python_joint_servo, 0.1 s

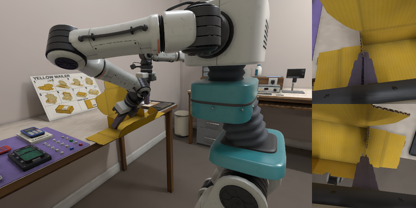R joints 85 23 -86 95 -97 91 -112, 469 -66 100, 5 0 -100, 5 -100 0, 0. L joints 87 35 -120 122 -154 75 -70, 498 145 26, 68 3 -73, 5 -100 0, 2. Torso joints 346. Base. Camera -99 615 300, 58 -78 -23, -81 -59 -4
right.servo_j([1.488, 0.404, -1.506, 1.658, -1.692, 1.591, -1.947])
right.gripper.move(0.000)
left.servo_j([1.522, 0.619, -2.089, 2.127, -2.694, 1.303, -1.219])
left.gripper.move(0.002)
torso.move(0.346)
base.move(0.000, 0.000, 0.000)

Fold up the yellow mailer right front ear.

right.servo_j([1.487, 0.403, -1.507, 1.657, -1.692, 1.591, -1.947])
left.servo_j([1.522, 0.619, -2.089, 2.119, -2.682, 1.292, -1.226])
left.gripper.move(0.000)
